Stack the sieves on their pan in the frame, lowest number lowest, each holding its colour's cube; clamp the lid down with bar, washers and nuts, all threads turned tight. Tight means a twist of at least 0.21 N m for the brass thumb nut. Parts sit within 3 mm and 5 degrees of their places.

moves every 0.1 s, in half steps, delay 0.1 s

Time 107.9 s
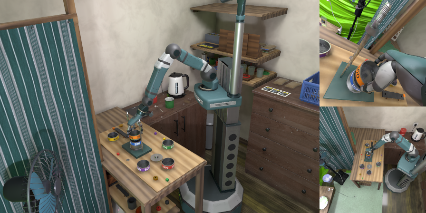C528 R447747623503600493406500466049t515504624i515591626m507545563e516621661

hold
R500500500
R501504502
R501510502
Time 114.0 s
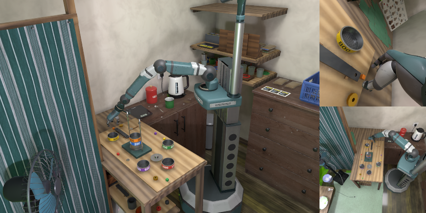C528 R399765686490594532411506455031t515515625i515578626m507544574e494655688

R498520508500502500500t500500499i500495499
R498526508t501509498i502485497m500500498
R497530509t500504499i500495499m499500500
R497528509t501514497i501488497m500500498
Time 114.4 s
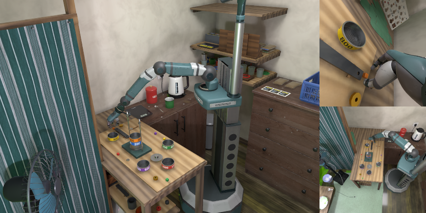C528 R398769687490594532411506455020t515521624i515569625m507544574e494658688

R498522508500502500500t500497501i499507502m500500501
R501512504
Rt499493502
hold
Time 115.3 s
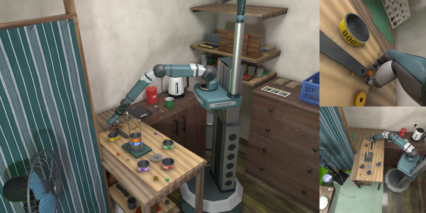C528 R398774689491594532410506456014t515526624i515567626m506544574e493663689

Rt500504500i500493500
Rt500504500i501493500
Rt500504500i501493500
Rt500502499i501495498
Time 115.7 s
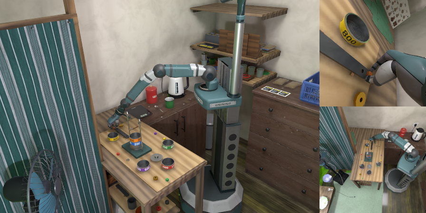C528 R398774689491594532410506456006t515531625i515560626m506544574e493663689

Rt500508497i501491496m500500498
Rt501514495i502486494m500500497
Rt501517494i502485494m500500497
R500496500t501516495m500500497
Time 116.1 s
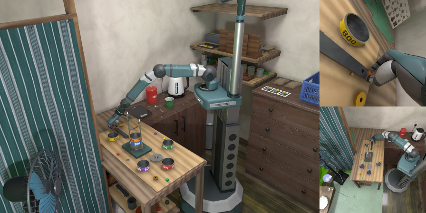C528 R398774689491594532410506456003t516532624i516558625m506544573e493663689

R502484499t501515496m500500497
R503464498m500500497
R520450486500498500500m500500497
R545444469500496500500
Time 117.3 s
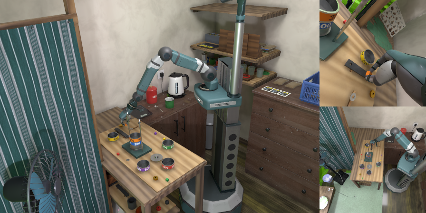C528 R425755670492597524411505454003t516533624i516558625m507544563e505629680

R574476435491498494500
R572474431491498494500
R567472428491498494500
R561472422491496494500
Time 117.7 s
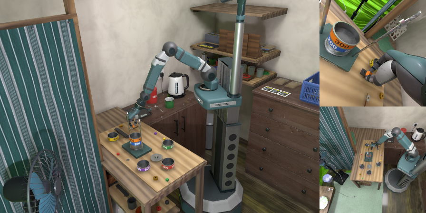C528 R442749655496598518412505453003t516533624i516558625m507544563e512620674

R544472416492498491500
R524472408490500490500
R503478408492502491500
R482486418493500493500
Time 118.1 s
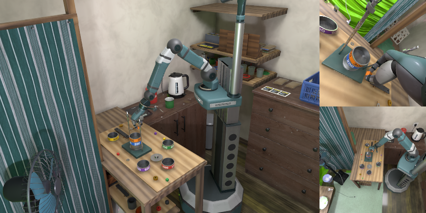C528 R452743638501599511413506451003t516533624i516558625m507544563e519615667

R474498438
R479510459497498499500
R488512479
hold
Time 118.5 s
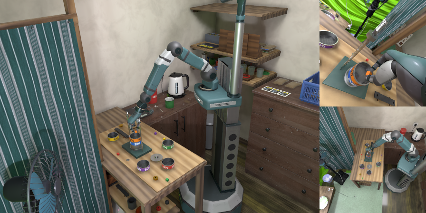C528 R448742624504600508413507451003t516533624i516558625m507544563e518619662

hold
hold
R501512497
R498524494
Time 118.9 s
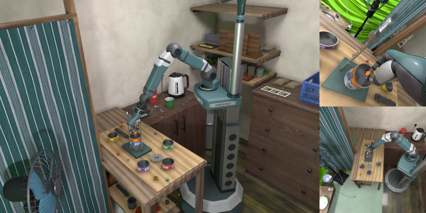C528 R447743623503600507413507451003t516533624i516558625m507544563e517620661

R498534497
R499534498
R501528502
R500518500
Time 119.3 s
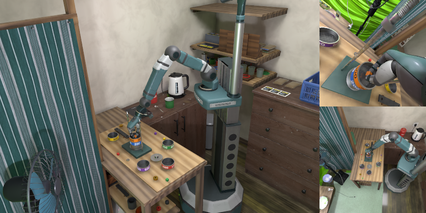C528 R447750623504600507413507450003t516533624i516558625m507544563e515624659

R500510500
hold
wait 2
Rt501508498i501493498
Rt500501500i500499500
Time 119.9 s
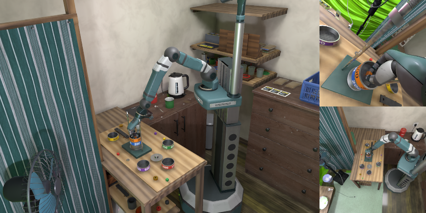C528 R447752623504600507413507450003t516533624i516558625m507544563e514625659

Rt500498500i500502500
Rt500496500i500504500
hold
hold
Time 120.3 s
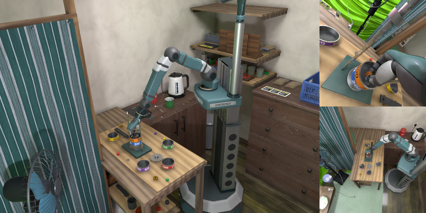C528 R447752623504600507413507450006t516530624i516560626m507544563e514625659

Rt499500500i500502500m500498503
Rm500499507
R500488500i500502500
R500468500i499501500
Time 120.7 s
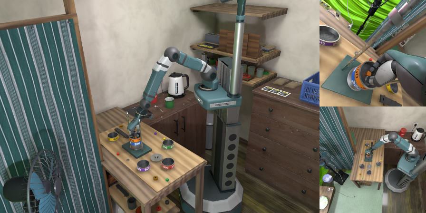C528 R447752623504600507413507450009t515529624i516563626m507542566e514625659

R512450504500498500500m500500502
R533442509m500500502
R557456512
R578488514498498501500m499500502
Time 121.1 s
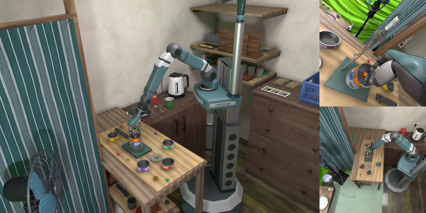C528 R450743623503600507414506450009t515529624i515564626m507543570e519618661

R591514513497498502500m499500502
R596526509496496501500m500500502
R597528506496496501500m500501502
R594530503496494501500
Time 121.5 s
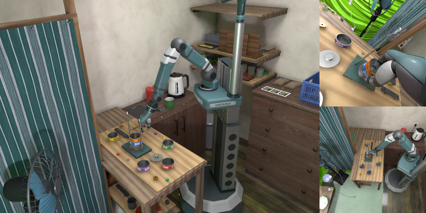C528 R467743626502600505415504448009t515529624i515564626m506542573e525612661

R595530500496492501500
R594532499496492501500
R591534498496490501500
R584536498496490501500
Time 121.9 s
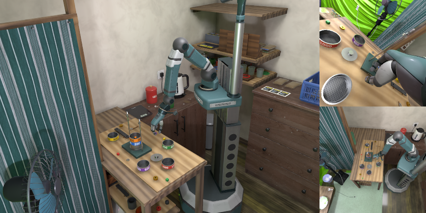C528 R485749626500600502417502444009t515529624i515564626m506543574e528612657

R567534498497492499500
R542532498499494498500
R522524497
R509514499500498500500
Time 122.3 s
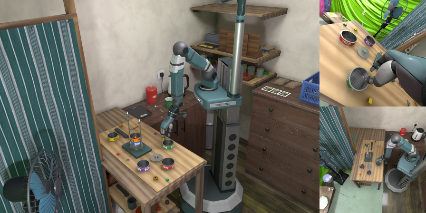C528 R501757626500600500421500439010t515529624i515564626m506543574e527616651

hold
hold
hold
R500504500t500489500i500511500
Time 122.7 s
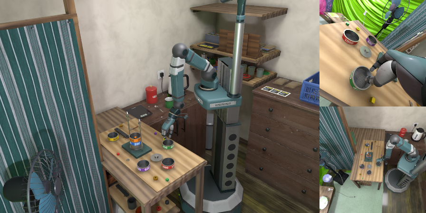C528 R502758626500600500421500438010t515529624i515564626m506543574e526618650

R500510500t501477500i500523500
R500516500t500467500i499533500
R499518498t501470499i501529499
R500522500i501520497
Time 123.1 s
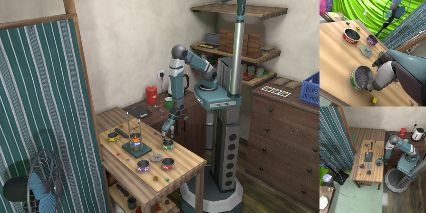C528 R502761626500600500421500438049t515504625i514593627m506543574e525620649

R500526500t500489498
R500534500
R500538500
R500532500
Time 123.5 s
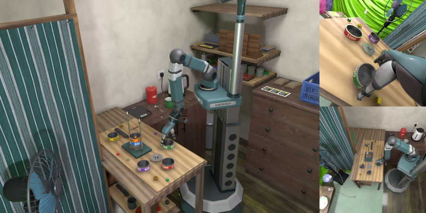C528 R502767625500600500421500438071t515488623i515606624m506543574e522625646

R501520502
R500510500
hold
R500500500
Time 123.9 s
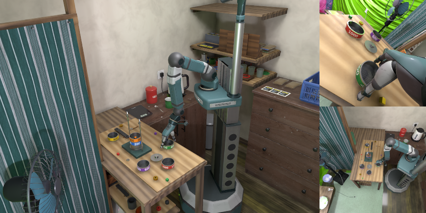C528 R502771625500600500421500438072t515488623i515606624m506543574e519630644

hold
Rt500505502i500494502
Rt500512502i499488502
Ri500488501
Rt500512500i500489500
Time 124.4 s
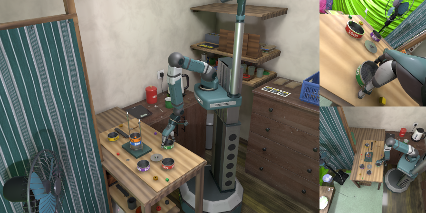C528 R502771626500600500421500438061t515494624i515597626m506543574e519630644

Rt500502500i500490499
Rt500503501i500491502m500500499
Rt500513502i501482502m500500497
Rt501528502i502476500
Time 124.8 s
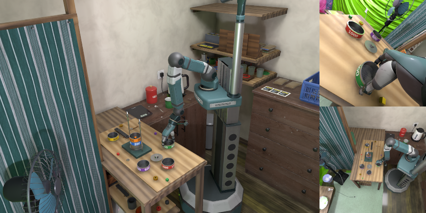C528 R502771626500600500421500438054t515497625i515589626m506543574e519630644

Rm500500497
R500498500i502475498m500500497
R500492500i501474498m500500497
R497474499m500500497
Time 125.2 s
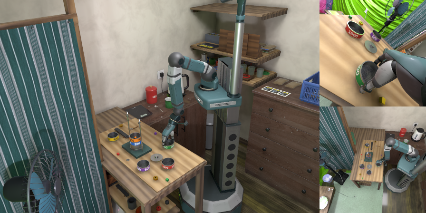C528 R502771626500600500421500438050t515501626i516589627m506544570e520630644

R493454500m500500497
R474436501500504500500
R452426501500508500500m500500497
R431426501503508501500
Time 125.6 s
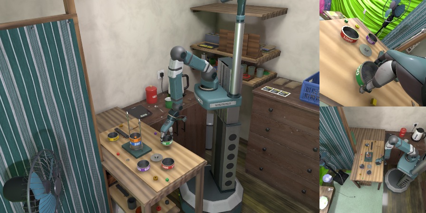C528 R498760626500600500420500440050t516501626i515589626m506544566e523622648

R422432503504506502500
R416440502504506502500m500501498
R413444501504506502500
R409450502502506503500
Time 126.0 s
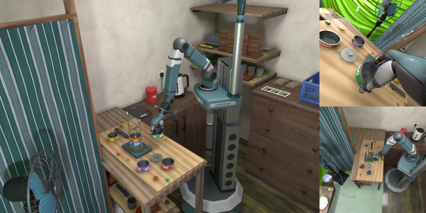C528 R482747626499600502417500444050t516501626i515589626m506544564e528611658

R405456500502506503500
R402466495504504502500
R404476491504502502500
R412488488
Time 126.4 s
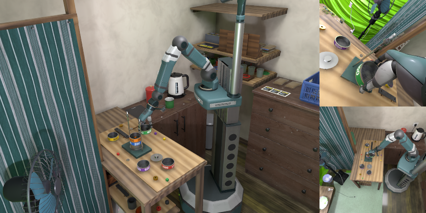C528 R462738625498600505415501447050t516501626i515589626m506545563e527610663

R423498487502500503500
R447510490
R469516494
R489512498t499524500
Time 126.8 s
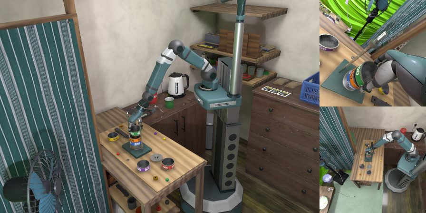C528 R448739623496600507415501447050t516501626i515589626m506545563e521615662

hold
hold
R500506500
R498512501
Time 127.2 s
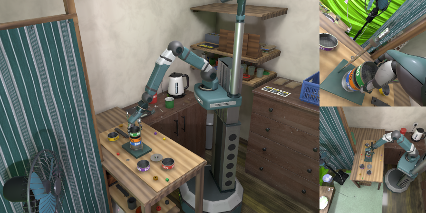C528 R447740623496600506415500447050t514501626i515589626m506545563e520617661

R498514501
R500510500
R502506496
R504504495
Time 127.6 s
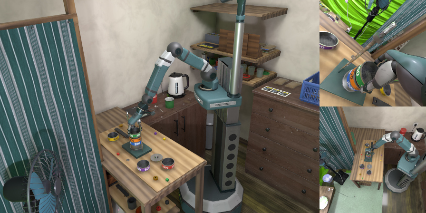C528 R447743623496600506415500447050t514501626i515589626m506545563e518619661

R501506497496506498500t502524501
R498508501492512496500
R496508505491516494500
R497508507492514496500
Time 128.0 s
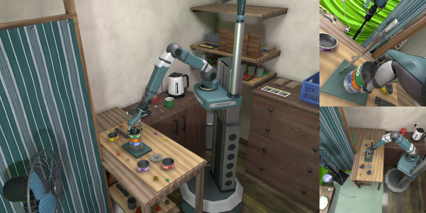C528 R447744622498600503412500452051t515501626i515589626m506545563e518620660

R499506506494508499500
R501502502497504499500
hold
hold
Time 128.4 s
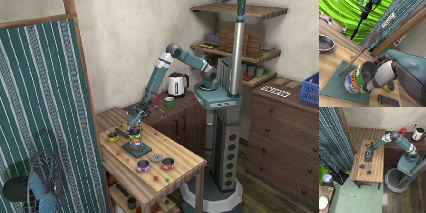C528 R447745622500600499410499457051t515501626i515589626m506545563e517620661

Rt500518501i501480499
Rt500506501i500493501
Rt500499500i500501500
Rt500497500i500503501
Rt500496499i500504500
Rt500492498i500512498m500499505
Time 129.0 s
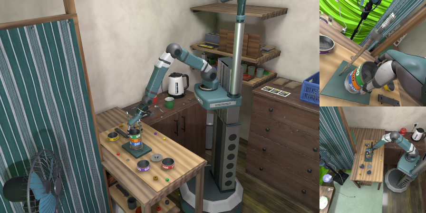C528 R447745623500600500410499457055t515498626i515592627m506545563e517620661

Rt501491497i501512496m500498507
Rt501491497i501514495m500499509
Rt500496499i500507498m500500506
Ri500503499m500501504
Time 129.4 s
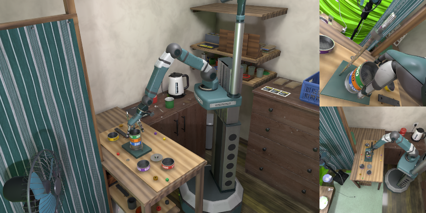C528 R447745623500600500410500457068t516489623i515602625m506543570e517620661

hold
hold
R500496500m500500501
R500478500
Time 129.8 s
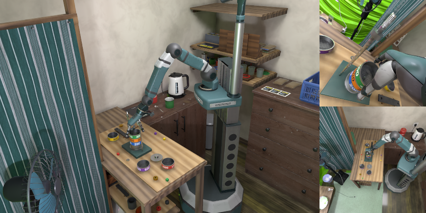C528 R447745622500600500410500457071t515488623i515605624m506544573e517620661

R502456499
R506430488500496500500
R511414473502494499500
R518412456503488501500
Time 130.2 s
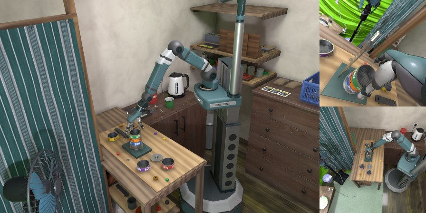C528 R448737622500600500410499456071t515488623i515605624m506544574e521615662

R527422440504482502500
R536442425504478502500
R542464416505474504500
R548490411505474504500
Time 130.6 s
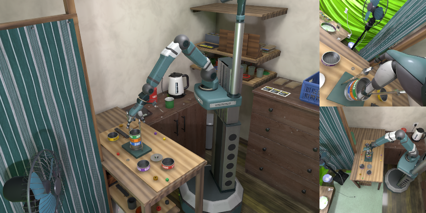C528 R452722612499600501415500447071t515488623i515605624m506544574e530608661

R553510411504474502500
R557526413502474503500
R557536417503474505500
R558542422502476503500
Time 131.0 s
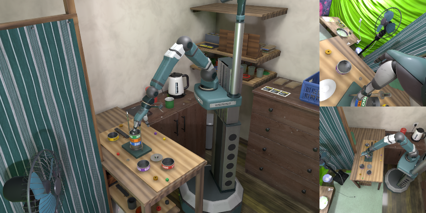C528 R462721592495600505428500430071t515488623i515605624m506544574e533609654

R559546423502476503500
R558548426502478503500
R558550429502478503500
R558552429501478504500
